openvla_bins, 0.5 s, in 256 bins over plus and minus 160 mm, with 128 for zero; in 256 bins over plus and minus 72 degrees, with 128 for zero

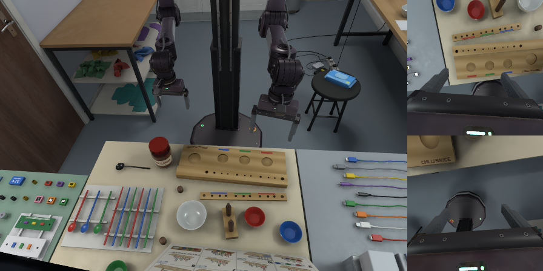R -124 -126 1011, 9 63 77, -98 -8 17, 110. L 216 -9 786, -2 76 65, -95 -22 23, 110. Base. Camera 831, -9 -63 -77

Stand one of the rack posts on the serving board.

128 128 128 128 128 128 255 128 128 128 128 128 128 255 171 72 159
